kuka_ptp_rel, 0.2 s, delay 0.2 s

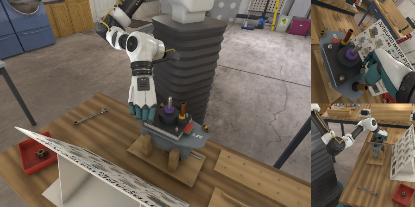R joints -10 49 110 24 -65 42, 417 -460 193, 0 0 -100, 92 -38 0, 2, tips 17 34 107, 18 60 109, 6 43 74, -10 40 66, -22 39 60. Torso joints 450. Base. Camera 781 -631 562, -70 38 -61, 47 88 1

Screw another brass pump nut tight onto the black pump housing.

PTP_REL {A1 7.59, A2 -11.95, A3 -2.75, A4 -15.93, A5 -14.71, A6 10.46}
GRIP(0.0)
SET_thumb({thumb_x 1.7, thumb_y 9.6, thumb_z -5.6})
SET_index({index_x 3.1, index_y -9.5, index_z -6.3})
SET_middle({middle_x 0.0, middle_y 0.0, middle_z -1.9})
SET_ring({ring_x 0.0, ring_y 0.0, ring_z -1.9})
SET_little({little_x 0.0, little_y 0.0, little_z -1.9})
